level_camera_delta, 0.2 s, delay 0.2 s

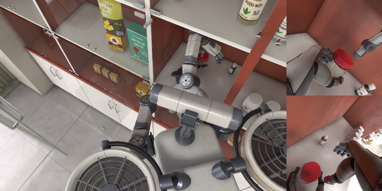R 318 1008 805, 1 100 0, 94 -1 -33, 80, tips 15 -1 124, 21 94 125, 4 94 125, -12 95 122, -28 96 107. L 300 1102 854, 96 22 16, 16 -1 -99, 56, tips 17 -11 124, 20 -81 125, 3 -82 125, -13 -83 121, -28 -79 109. Camera 2466, -5 87 49, 100 6 0

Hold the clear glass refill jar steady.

R500500500500500500501t500500500i500500500m500500500r500500500l501500500 L514502465500526501485t498464491i500521496m501513497r501505499l501504500
